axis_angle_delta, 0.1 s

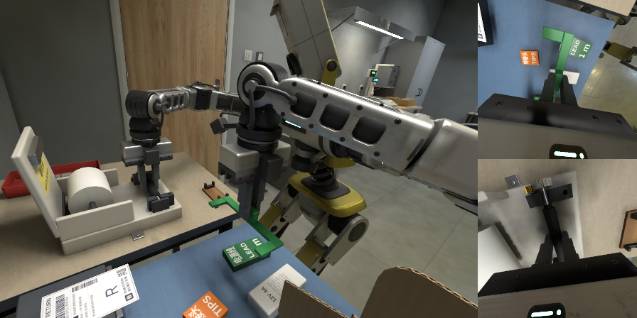R 531 -24 61, 1 -1 -100, -98 -19 -1, 19. L 386 248 136, 0 0 -100, -98 -19 0, 13. Base. Camera 559 528 365, -42 -82 -38, -90 42 8

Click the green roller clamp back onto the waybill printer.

right position: 0.0 0.0 -0.3; gripper: 0.0
left position: 0.0 0.0 0.0; gripper: 0.0
base: 0.0 0.0 0.0
